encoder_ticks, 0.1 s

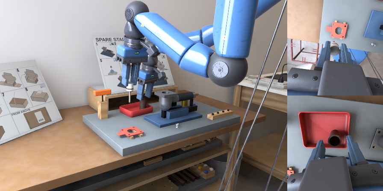R joints -33 40 37 -4 -66 18, 598 101 111, 19 5 -98, 27 -96 1, 50. L joints 18 -6 127 4 -110 -17, 401 303 238, 20 -1 -98, -2 -100 0, 23. Torso joints 845. Base. Camera -310 746 419, 79 -56 -27, -57 -82 2
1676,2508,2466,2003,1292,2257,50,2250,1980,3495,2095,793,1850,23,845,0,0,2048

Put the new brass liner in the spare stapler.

1698,2448,2598,2006,1219,2247,50,2249,1980,3495,2094,793,1851,0,845,0,0,2048
